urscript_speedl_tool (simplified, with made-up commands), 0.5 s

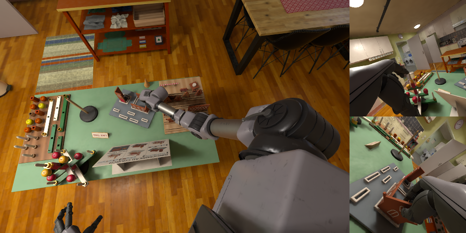R -187 887 452, -1 98 18, -95 -6 29, 11, tips 15 34 124, 22 60 126, 5 60 125, -11 40 65, -27 38 59. L -324 607 -136, -28 82 50, 79 49 -37, 96, tips 15 12 123, 26 -105 124, 5 -106 125, -16 -106 122, -40 -102 103. Base. Head -59 69. Camera 1001, 0 93 36, 100 0 0

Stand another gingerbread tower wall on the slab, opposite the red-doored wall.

right: speedl(in_tool([-0.012, -0.003, -0.064, 0.01, 0.00, 0.01]), a=5)
right: rq_move(227)
right: set_thumb([0.000, 0.000, 0.000])
right: set_index([0.000, 0.000, 0.000])
right: set_middle([0.000, 0.000, 0.000])
right: set_ring([0.000, 0.000, 0.002])
right: set_little([0.001, 0.000, 0.002])
left: speedl(in_tool([0.000, 0.000, 0.000, 0.00, 0.00, 0.00]), a=5)
left: rq_move(0)
left: set_thumb([0.000, 0.000, 0.000])
left: set_index([0.000, 0.000, 0.000])
left: set_middle([0.000, 0.000, 0.000])
left: set_ring([0.000, 0.000, 0.000])
left: set_little([0.000, 0.000, 0.000])
set_base([0.000, 0.000, 0.000])
set_head([0.00, 0.00])
